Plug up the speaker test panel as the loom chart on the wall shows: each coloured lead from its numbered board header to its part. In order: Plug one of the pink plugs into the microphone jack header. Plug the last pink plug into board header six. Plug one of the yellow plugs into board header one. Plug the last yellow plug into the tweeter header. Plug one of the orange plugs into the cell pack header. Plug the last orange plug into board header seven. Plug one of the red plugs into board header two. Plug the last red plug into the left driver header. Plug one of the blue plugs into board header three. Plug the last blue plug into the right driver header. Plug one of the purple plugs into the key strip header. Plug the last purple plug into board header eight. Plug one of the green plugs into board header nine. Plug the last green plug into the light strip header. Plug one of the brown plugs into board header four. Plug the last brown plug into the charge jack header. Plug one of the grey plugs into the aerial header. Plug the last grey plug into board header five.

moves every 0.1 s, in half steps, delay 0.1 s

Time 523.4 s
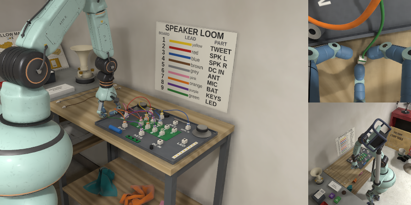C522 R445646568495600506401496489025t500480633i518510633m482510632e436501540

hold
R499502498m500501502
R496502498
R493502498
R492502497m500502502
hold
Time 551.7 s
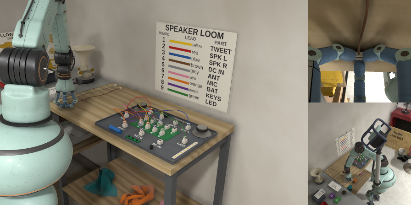C522 R392646589495600494532496405008t500486632i510507632m492505629e401506555

Rt500508495i489493491m507496495
Rt500505497i492494494m504497498
hold
R500500500
R500488500
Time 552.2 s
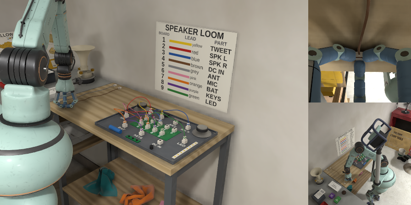C522 R392646589495600494532496405008t500486632i510507632m492505629e401506555

R500472500
R503452503500498500500
R508436506500494500500
R518418511500482500500
R529404518502468499500t500506496i491493492m505497497
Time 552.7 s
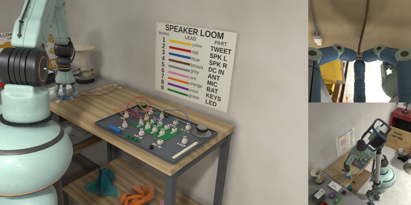C522 R394632590495600494538497408008t500486632i510507632m492505630e402497547

R539396524502456499500t500507495i490493491m506497496
R546396529502450499500t500508495i488492490m508496495
R551398535502448499500t500509495
R556402537502448499500i488491489
R561406540502448499500
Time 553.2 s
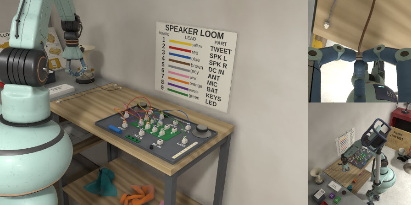C522 R407603599498600495576498435008t500486632i510507632m492505630e406487534

R566410543502448499500
R571418545502448499500
R577424549503448500500
R581434551503450500500
R587436554503448500500
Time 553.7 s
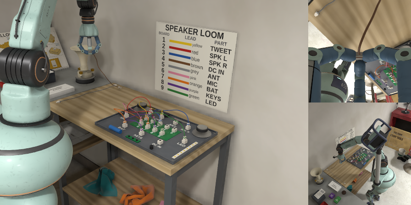C522 R427581612500600498598500479008t500486632i511507632m492505630e413488534

R588440556503448500500
R588442556503450500500
R579440551502462499500
R568438544502478499500
R550442533502492499500
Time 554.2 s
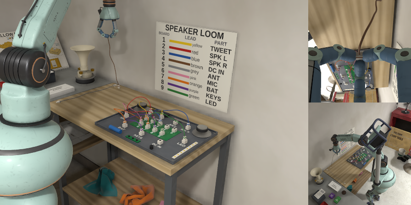C522 R449563626499600499599501517008t500486632i511507632m492505630e422499544

R532446522
R515456511
R505468503500500500500
R507482481t500507495m506497496
R514494456t500505497i491493492m503498499
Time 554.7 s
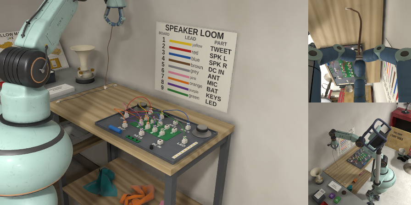C522 R455552627500600500598500518008t500486632i511507632m492505630e425504547

R520498440t500506496i490493491m504498498
R520500438t500507496i489492490m505497498
R520500438t500508495i488491488m507497496
R520500440i487491488
R520500440m507496495
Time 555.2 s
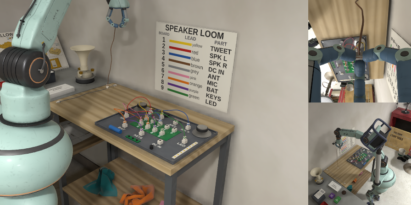C522 R460552611500600500598500518008t500486632i510507632m492505630e424490532

R520498438i488491489m506497497
R521498439t500507495
R520500440t500506496i490492490m504498498
R516500449t500505497i490493491m503499499
R513498463
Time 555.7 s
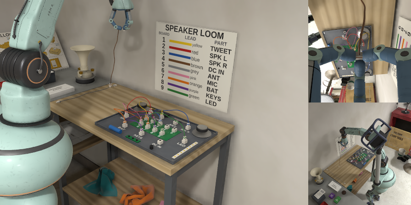C522 R465552595499600500598500518008t500486632i511507632m492505630e423482520

R507500481
hold
hold
hold
R505514496
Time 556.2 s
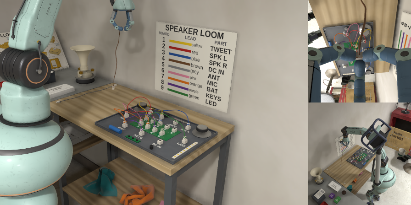C522 R466552592500600500598501518008t500486632i510507632m492505630e422481518

R508530491
R514546483
R523554472
R537554454
R548550440t500506496i489491489m505498497
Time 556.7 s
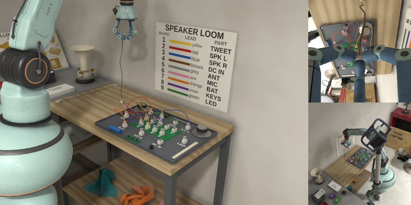C522 R472565585499600500598501518008t500486632i510507632m492505630e424481517

R553544433t500507495i488491488m506497496
R556542430t500508495i487490487m507497496
R554542434t500507496i488491488m506497497
R554548434t500506496i489491489m504498498
R551554437500498500500t500507496i488491488m506498497
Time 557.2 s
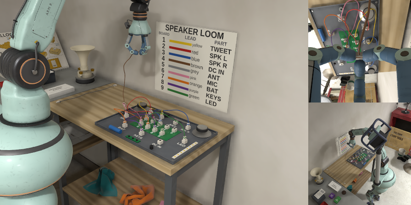C522 R487577567499600500598501518008t500486632i511506632m492505630e430481512

R550560438503496500500t500508495i487490487m507497496
R547564441505496503500
R544568444507494505500
R542572448507494505500t500507496i488491488m505498498
R540576452507494505500t500505497i490492490m503499499
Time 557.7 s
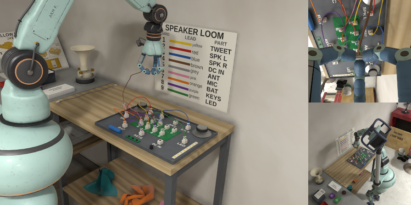C522 R499595552495600505597504523008t500486632i511506632m492505630e441486510

R537578454507494505500
R534582457504494505500
R533582461504496505500
R528580465507496505500t500506496i489491489m504499498
R523570469505496503500t500507495i488491487m506498497
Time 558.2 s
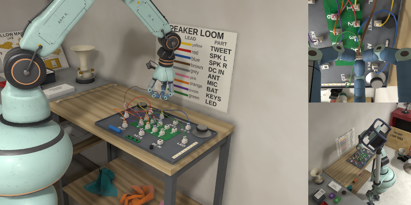C522 R508617541489599510596508528008t500486632i511506632m492505630e457497510

R519558476t500508495i486490486m507497496
R512542484501498502500t500507496i488491488m505498498
R509528489t500505497i490492490m503499499
R506514495
hold
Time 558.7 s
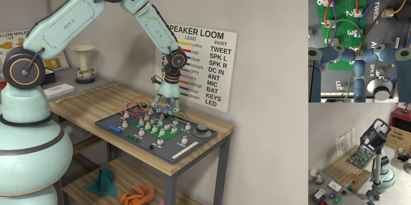C522 R512628537487598512595509529008t500486632i511506632m492504630e464503509

R498498501500500497500
hold
R500500500500500500500
hold
hold
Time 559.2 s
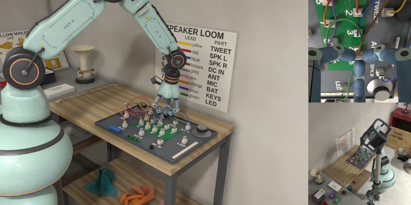C522 R512628537488599512595508529008t500486632i511506632m492504630e464503509

hold
hold
hold
R505482506
R513466512
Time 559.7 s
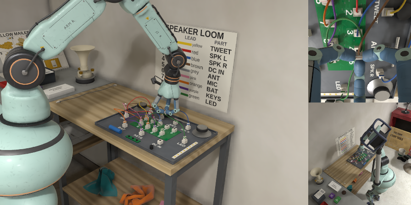C522 R513626537488599512595508529008t500486632i511506632m492504630e463503509

R524476522
R532500528
R527530522
R514552507
R494552487i490491489m503500499
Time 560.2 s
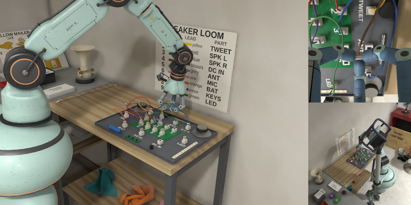C522 R519629542488599511595509529008t500486632i511506632m492504630e467509512

R478542472
R472524468t500508496i490494493m506497496
R476508476
R485502486
Rm506496496
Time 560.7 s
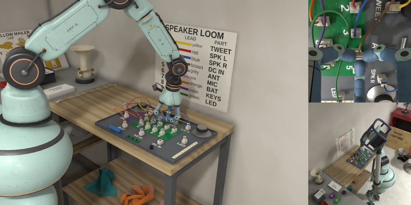C522 R513635536488599512595508529008t500486632i511507632m492505630e467508510

R499500498
hold
R498502501t500507496i490494493
R491510505t500506497i492494495m504497498
R485520507t500505497i493495495m503498498
R490524506i494495495m503498498
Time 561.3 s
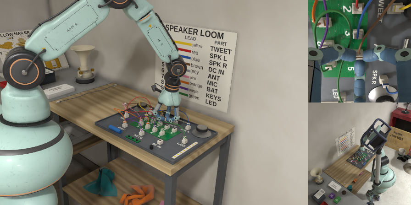C522 R512637536488599512595508529008t500486633i510507633m492505631e467508511

R495524504t500504498i494495496
R500516500m502498499
R505506496
R506498495i495496497m502499499
R505498496499498498500
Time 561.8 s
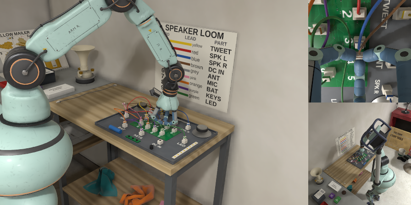C522 R511641536488599512595508529008t500486633i510507633m492505631e469511511

R505498496497498497500
R506496495497500497500
R506496495497500497500i494495495m502498498
R506496495496500495500t500505497i493495495m502498498
R506496495496502495500t500506497
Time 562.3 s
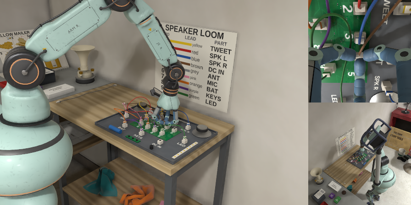C522 R512640535490599509595507530007t500486633i511508634m494504630e468510511

R506498495496500495500
R506498495495500497500
R506498495
R505498496499500498500
R502500499
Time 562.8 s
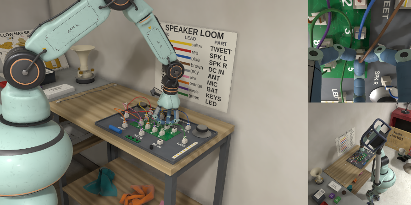C522 R513639534493600506595505529006t500486634i509509634m495503629e467509512

R497500503t500505497i495494496m499501501
R495498504
R495496504i496493496
R497492503
R502490499t500504498i497494497m499501501
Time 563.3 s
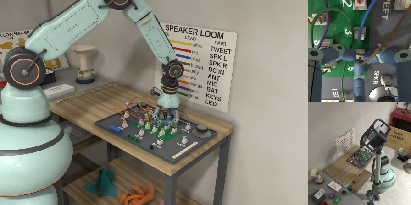C522 R513639535493600506595505530006t500486633i508510633m494503630e467508512

R505488496i498494497
R506492495
R506496492
R506498492
R506498495
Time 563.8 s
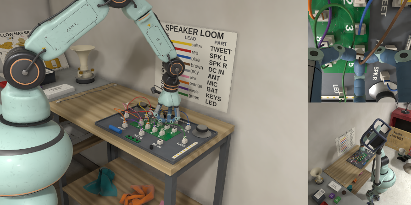C522 R514636533493600506595505530007t500486634i508510633m493504630e466507511

hold
hold
hold
R501500502496490495500
R501502502495480491500
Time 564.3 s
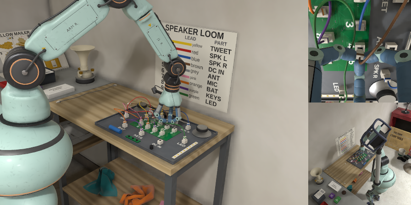C522 R515636533494600506595504531007t500486634i508510633m493504630e466507511

R500502503494478490500
R498504501492480491500
R498506501495486494500
hold
R502502499
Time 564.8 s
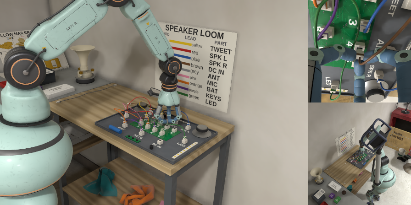C522 R515637533501600500589499546007t500486634i508510633m493504630e465507513

hold
hold
hold
R498500501
R497502500
hold
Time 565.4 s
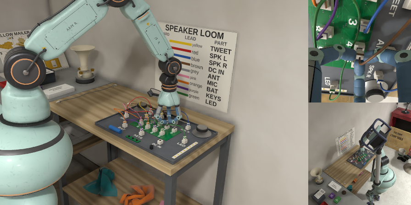C522 R515638533501600500589499546007t500486634i508510633m493504630e465507513

R500504500
hold
hold
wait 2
R502500499
hold
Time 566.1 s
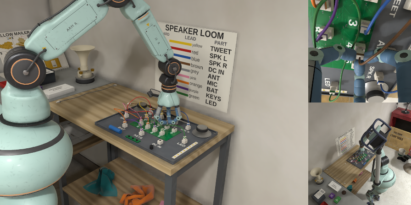C522 R515638533501600500589499546007t500486634i508510633m493504630e465507513

R502502499
hold
R500502500
hold
hold
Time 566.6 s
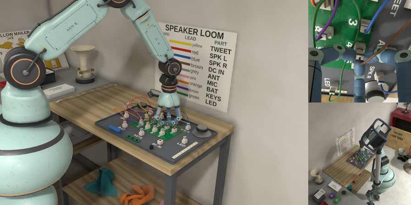C522 R515638533501600500589499546007t500486634i508510633m493504630e465507513

Rt500505497i496493496m501499499
Ri495492496m502499499
R500502500
Rt500506496i495492495m502499499
Ri495492495
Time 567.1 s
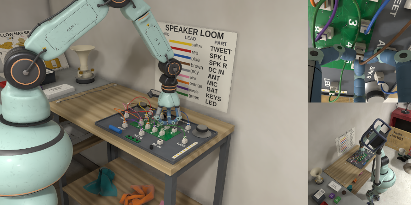C522 R515638533501600500589499546006t500486634i508510633m494503630e465507513

R500502500i494492494m503498498
Rt500507496i493491494
Rt500508495i493491493m504498497
hold
Ri492490493
Rt500509494i491490492m505497496
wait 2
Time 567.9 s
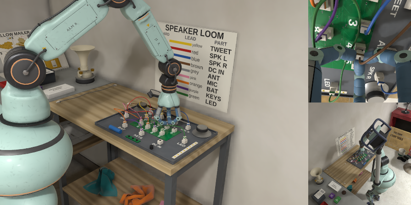C522 R515639533501600500589500546005t500487633i507510633m494503630e465508513

R501504502500498500500t500507496i494491495m503499499
R503504500500494500500
R503506500500492500500i493491494m504498498
R503506500500494500500t500508495i493490493m504498497
R500506500t500509495i492490493m505497497
R500508500
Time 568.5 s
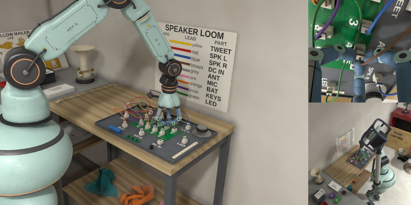C522 R515639533500600500587500550005t500486633i507510633m494503630e466508513

Rt500508495i493490493m504498497
hold
hold
Ri494490494m504499498
R501508502
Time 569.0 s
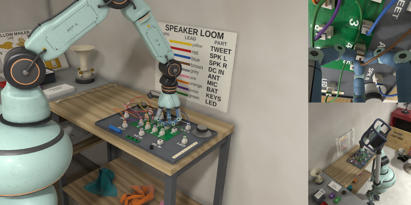C522 R515639533500600500587500550005t500487633i506510633m494502630e466508513

R501510502m504498497
R500512500
R500512500i493489493m505498497
Rt500508495m505498497
R500508500
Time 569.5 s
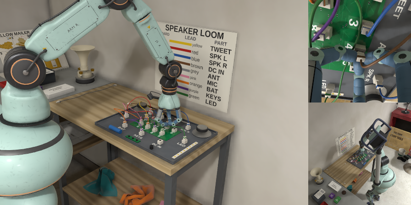C522 R515640533501600500587499550003t500488632i506510632m495502629e467509513

Rt500508496i493489493m505498497
hold
Ri492489492m506498496
hold
hold
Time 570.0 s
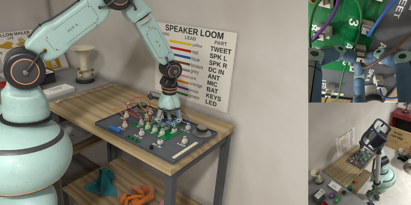C522 R515641533501600500587499550003t500488632i505510632m495502629e467509513

hold
R498506501
hold
hold
hold
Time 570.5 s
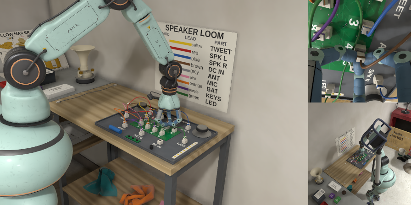C522 R515641533501600500587499550003t500488632i505510632m495502629e467509513

R497508500
hold
R498510501
Rm506497496
hold
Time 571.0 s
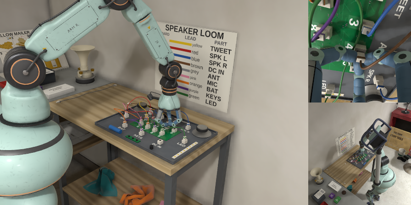C522 R515641533501600500587499550003t500488631i505510631m495502629e467509513

Rt500508496
hold
hold
Rt500512493i488486488m511495492
Rt500514492i486485486m513494490
Rt500514491i486485485m513493489
